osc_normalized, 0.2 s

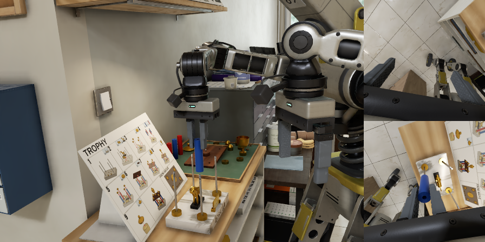R 460 32 254, 0 0 -100, 80 -60 0, 21. L 342 344 305, 0 0 -100, 0 -100 0, 110. Base. Camera 629 843 535, -15 -96 -25, -98 17 -6

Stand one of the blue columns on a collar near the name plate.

[-0.006, 0.001, -0.008, 0.000, 0.000, 0.000, 0.76, 0.000, 0.000, 0.000, 0.000, 0.000, 0.000, -1.00, 0.000, 0.000, 0.000]
